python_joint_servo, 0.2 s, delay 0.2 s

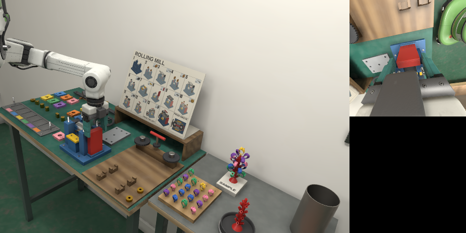R joints -65 74 104 116 -69 -85 28, 680 22 137, 0 0 -100, -99 -13 0, 72. Torso joints 565. Base. Camera 179 -851 741, 66 59 -46, 71 -70 12
arm.servo_j([-1.132, 1.284, 1.816, 2.025, -1.206, -1.487, 0.493])
arm.gripper.move(0.072)
torso.move(0.565)
base.move(0.000, 0.000, 0.000)

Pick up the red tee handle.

arm.servo_j([-1.058, 1.320, 1.724, 2.002, -1.280, -1.542, 0.470])
